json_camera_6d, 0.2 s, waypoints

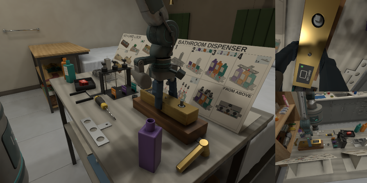R 80 49 596, 2 91 40, -82 25 -52, 60. Camera 357, -2 -91 -40
{"arm": {"position": [0.080, 0.049, 0.596], "rotation": [0.573, 0.320, -0.755, -0.819, 0.247, -0.517], "gripper": 0.060}}

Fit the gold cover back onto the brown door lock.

{"arm": {"position": [0.080, 0.051, 0.597], "rotation": [0.573, 0.320, -0.755, -0.819, 0.249, -0.516], "gripper": 0.050}}
